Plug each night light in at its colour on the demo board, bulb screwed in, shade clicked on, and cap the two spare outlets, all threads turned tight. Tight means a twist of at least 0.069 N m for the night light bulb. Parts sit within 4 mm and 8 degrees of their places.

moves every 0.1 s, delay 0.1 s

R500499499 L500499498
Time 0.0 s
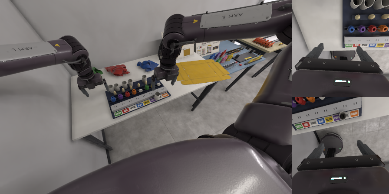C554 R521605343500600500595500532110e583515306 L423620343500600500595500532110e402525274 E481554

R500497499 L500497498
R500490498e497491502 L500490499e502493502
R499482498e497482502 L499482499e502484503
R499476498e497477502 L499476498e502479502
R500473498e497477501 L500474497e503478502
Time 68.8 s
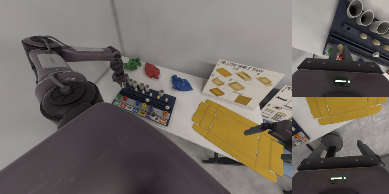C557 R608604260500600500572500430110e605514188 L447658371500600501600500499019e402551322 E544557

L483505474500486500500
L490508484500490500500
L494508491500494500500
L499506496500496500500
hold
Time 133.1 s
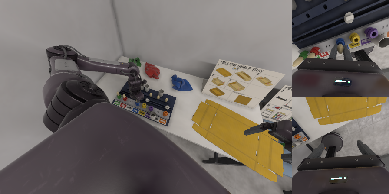C557 R608604260500600500572500430110e605514188 L480664344500600500560500420020e414563332 E544557

L500500499500557500500
L500500499500558500500
L500500499500558500500
L500500499500557499500
L500500499500558499500
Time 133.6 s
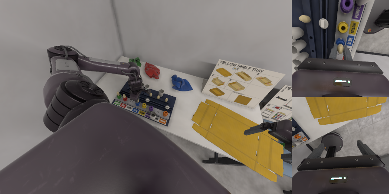C557 R608604260500600500572500430110e605514188 L480664344499600499456499410020e414563332 E544557

L500500498500558499500
L500500498500558499500
L500500498500558500500
L500500498500558500500
L500500498500558499500
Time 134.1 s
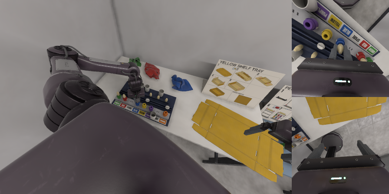C557 R608604260500600500572500430110e605514188 L480664344499600500401499511019e414563332 E544557

L500500498500557499500
L500500498499558500500e503498503
L500500498499558500500
L500500498499558500500
L500500498500557500500
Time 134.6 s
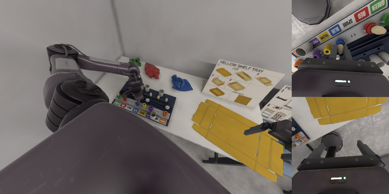C557 R608604260500600500572500430110e605514188 L480664344500600500465500594019e415562333 E544557

L500500498500558500500
L500500498499558500500
L500500498499553500500
L500500498499544500500
L500500498499530500500
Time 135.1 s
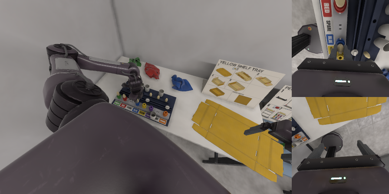C557 R608604260500600500572500430110e605514188 L480664344500600500561500579019e415561332 E544557

L500500498500514500500
hold
hold
L500500498499500500512
hold
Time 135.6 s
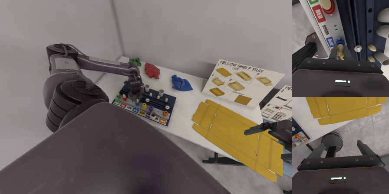C557 R608604260500600500572500430110e605514188 L480664344500600500570500571019e415561332 E544557

hold
hold
hold
hold
L499499500500495500500
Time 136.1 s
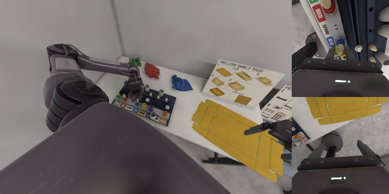C557 R608604260500600500572500430110e605514188 L480664344500600500570500571031e415561333 E544557

L499499500501475500500
L499499500501454500500
L500499499500444500500
L500499499500442500500
L500499499500442500500
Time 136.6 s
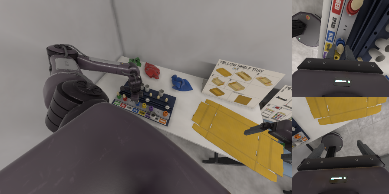C557 R608604260500600500572500430110e605514188 L480664344500600500508500600031e415562332 E544557

L500499499500442500500
L500499499500442500500
L500499499500442500500
L499499498500443500500
L500499499501443500500
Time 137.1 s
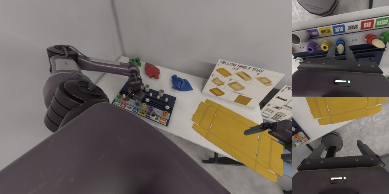C557 R608604260500600500572500430110e605514188 L480664344500600499414500551031e414562332 E544557

L500499499501442500500
L500500499500442500500e503500502
L500499499500442500500
L500499499500443500500
L499500498500443500500
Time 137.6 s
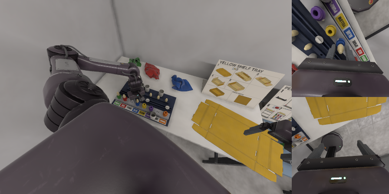C557 R608604260500600500572500430110e605515188 L480665344500600500416500446031e414562332 E544557

L499499499500442500500
L499499499500442500500
L500499499500442500500
L500500499500442500500
L500499499500444500500
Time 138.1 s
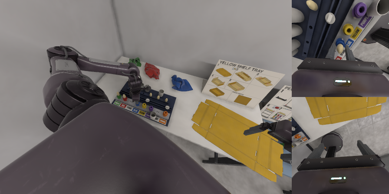C557 R608604260500600500572500430110e605515188 L480665344500600500511500401031e414563332 E544557

L500499499500451500500
L500499499500462500469
L499499499500479500500
L499500499500493500500
hold
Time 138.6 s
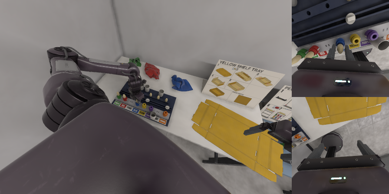C557 R608604260500600500572500430110e605515188 L480665344500600500571500430022e414564332 E544557

hold
hold
L500499499500504500500
L500500499500525500500
L500500499500547500500
L500500499500556500500
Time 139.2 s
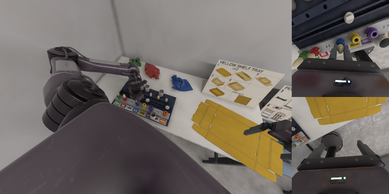C557 R608604260500600500572500430110e605515188 L480665344500600500559500419019e414564332 E544557

L500500499500558500500
L500500498500558500500
L500500498500558499500
L500500498500558499500
L500500498500557500500
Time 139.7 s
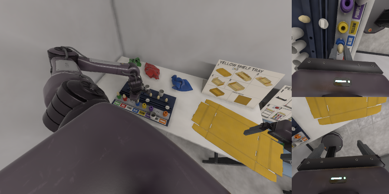C557 R608604260500600500572500430110e605515188 L480665344500600500455500411019e414563332 E544557

L500500498500558500500e503498503
L500500498500558500500
L500500498500558500500
L500500498500558500500
L500500498499557500500
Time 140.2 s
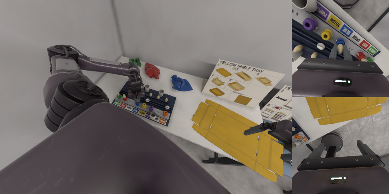C557 R608604260500600500572500430110e605515188 L480665344499600500401499511019e415562332 E544557

L500500498499557500500
L500500498500558499500
L500500498500558499500
L500500498500558500500
L500500498499558500500
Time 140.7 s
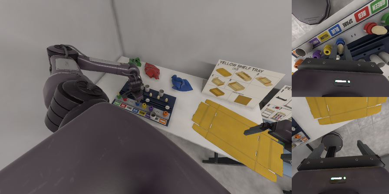C557 R608604260500600500572500430110e605515188 L480665344500600501455500589019e415562332 E544557

L500500499499558500500
L500500498500556500500
L500500498500549500500
L500500499500539500500
L500500499499522500500
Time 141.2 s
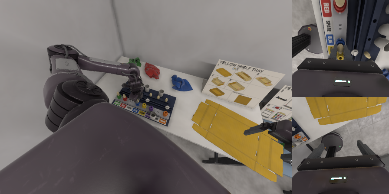C557 R608604260500600500572500430110e605515188 L480665344500600500561500579019e415562332 E544557

hold
L500500498500501500500
hold
hold
L499499499500499500512
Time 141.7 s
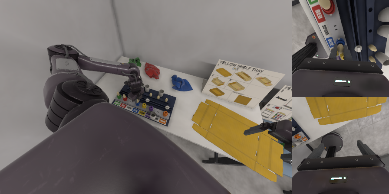C557 R608604260500600500572500430110e605515188 L480665344500600500571500571019e415562333 E544557

hold
hold
hold
L500500499
hold
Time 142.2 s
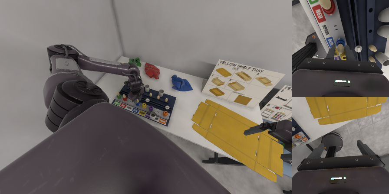C557 R608604260500600500572500430110e605515188 L480665344500600500570500571031e415562332 E544557

L500499499500496500500
L500499499500476500500
L499499499500454500500
L499499499500444500500
L500499499500442500500
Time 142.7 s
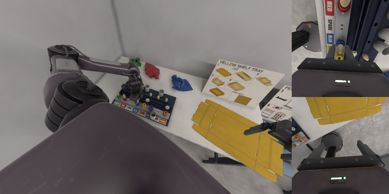C557 R608604260500600500572500430110e605515188 L480665344500600500530500595031e415562332 E544557

L500499499500442500500
L500499499501442500500
L500500499501442500500e502499502
L500499499500442500500
L500499499500443500500
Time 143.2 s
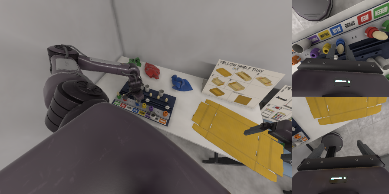C557 R608604260500600500572500430110e605514188 L480665344500600500421500561031e415562333 E544557

L499500498500443500500
L500499499500442500500
L499499499500442500500
L500499499500442500500
L500499499500442500500
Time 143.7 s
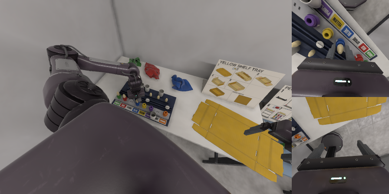C557 R608604260500600500572500430110e605514188 L480665344500600500410500456031e414562332 E544557

L500499499500442501500
L499499499500442501500
L500500499500443500500
L500500499500443500500
L500499498500442500500
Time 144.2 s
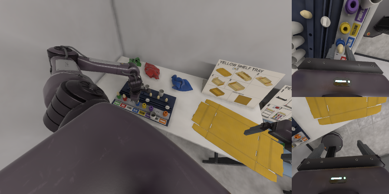C557 R608604260500600500572500430110e605514188 L480665344500600500499500400031e414563332 E544557

L500499499501444500500
L499499499500451500500
L500499499500462500469
L500499499500479500500
L499500498500493500500
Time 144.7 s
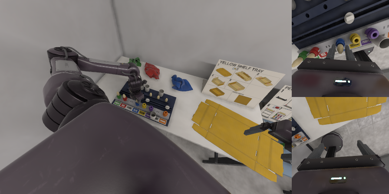C557 R608604260500600500572500430110e605514188 L480665344500600500569500428031e414564332 E544557

hold
hold
L500499499
L500499499500504500500
L500499499500525500500
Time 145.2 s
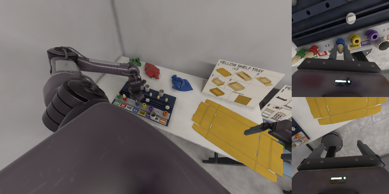C557 R608604260500600500572500430110e605514188 L480665344500600500571500429020e414564331 E544557

L500499499500547500500
L500499499500556500500
L500499499500557500500e502499502
L500499499500558500500
L500499499500558500500
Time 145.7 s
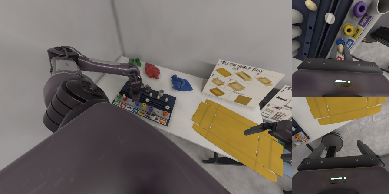C557 R608604260500600500572500430110e605515188 L480665344500600500487499401019e414564332 E544557

L500499498500557499500
L500499498500558499500
L500499498500558500500
L500499498500558500500
L500499498500558499500
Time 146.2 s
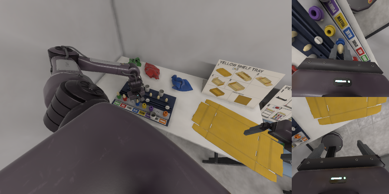C557 R608604260500600500572500430110e605515188 L480665344499600500402500479019e415563332 E544557

L500499498500558499500
L500499498500558500500
L500499498500558500500
L500499498499557500500
L500499498499557500500
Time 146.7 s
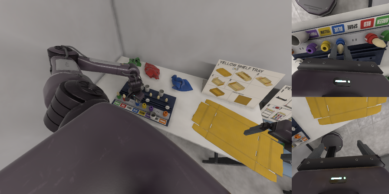C557 R608604260500600500572500430110e605515188 L480665344500600501429499571019e414563332 E544557

L500499498500558500500
L500499498500558500500e503497503
L500499498499558500500
L500499499499556500500
L499499498500549500500
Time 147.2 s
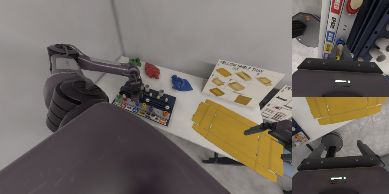C557 R608604260500600500572500430110e605515188 L480665344500600500531500595019e415562333 E544557

L499499499500539500500
L500499499500523500500
hold
hold
hold
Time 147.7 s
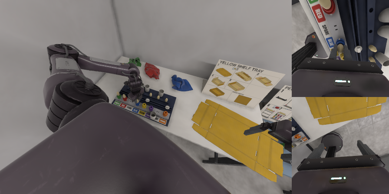C557 R608604260500600500572500430110e605514188 L480665344500600500570500571019e415561333 E544557

L500499499500501500514
hold
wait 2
L500499499500501500500
hold
hold
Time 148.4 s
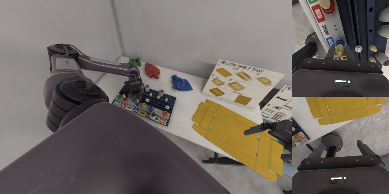C557 R608604260500600500572500430110e605514188 L480665344500600500571500571033e415562333 E544557

hold
L499494499500493500500
L499488499500485500500
L500480499500472500500
L502474500500459500500
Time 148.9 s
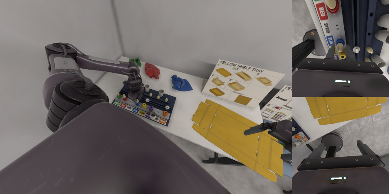C557 R608604260500600500572500430110e605514188 L480660344500600500552500586033e414560332 E544557

L508476506500453500500
L517482513500451501500
L527490522500451501500
L536496529500451500500e535518518
L539504531500450500500e542511520
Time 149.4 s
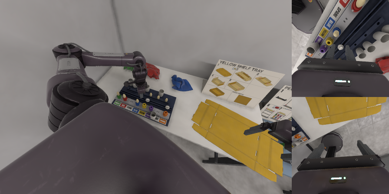C557 R608604260500600500572500430110e605515188 L490652352500600500472500596033e419563335 E544557

L538509530500450500500e546503520
L530516525501451500500e539504514
L521520518501451500500e530511507
L512521509501452500500e520514502
L505518504501456500500
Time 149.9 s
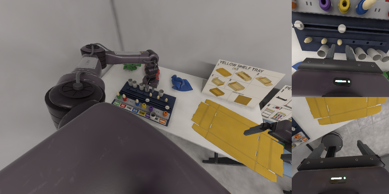C557 R608604259500600500572500430110e604514187 L506662366500600499403500524033e440569343 E544557

L502513501501467500500
L500508499500480500500
L500503499500491500500
hold
hold
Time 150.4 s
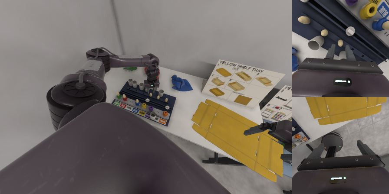C557 R608604260500600500572500430110e605515187 L507666367500600499401500489033e442572342 E544557

L499505499
L499512499
L499519499
L500523499
L500520498
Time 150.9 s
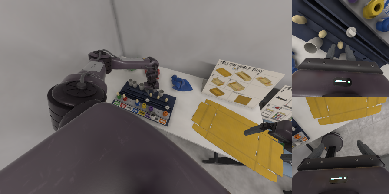C557 R608604260500600500572500430110e605515188 L507673367500600499401500489033e443574342 E544557

L499512499
L499505499
hold
hold
L500498499500499500467
hold
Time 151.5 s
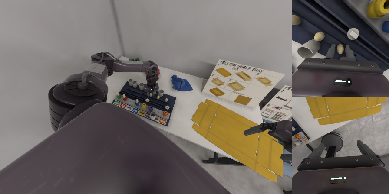C557 R608604260500600500572500430110e605515188 L507678367500600500401500489033e445576342 E544557

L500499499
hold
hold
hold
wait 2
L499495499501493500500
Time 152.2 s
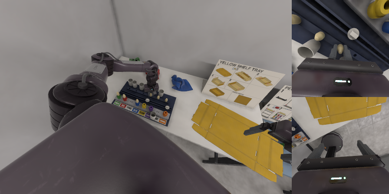C557 R608604260500600500572500430110e605515188 L507678367500600499401500488019e445576342 E544557

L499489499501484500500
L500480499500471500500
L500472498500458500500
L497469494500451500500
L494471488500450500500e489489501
